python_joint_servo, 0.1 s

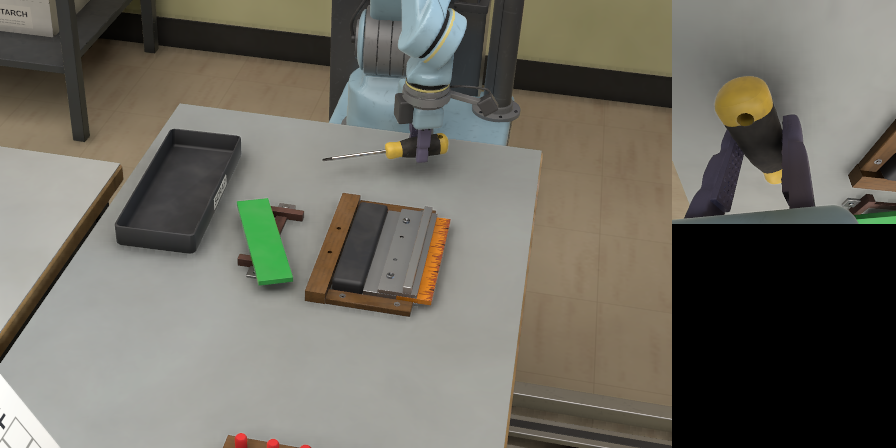R joints -7 8 12 134 -15 44 76, 367 99 37, 1 -1 -100, 91 41 0, 30. Torso joints 411. Camera 1795 258 903, -80 -16 -57, -21 98 3
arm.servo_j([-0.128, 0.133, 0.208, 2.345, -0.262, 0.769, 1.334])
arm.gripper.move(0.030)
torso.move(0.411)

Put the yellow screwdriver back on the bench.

arm.servo_j([-0.143, 0.165, 0.203, 2.376, -0.272, 0.699, 1.390])
arm.gripper.move(0.000)
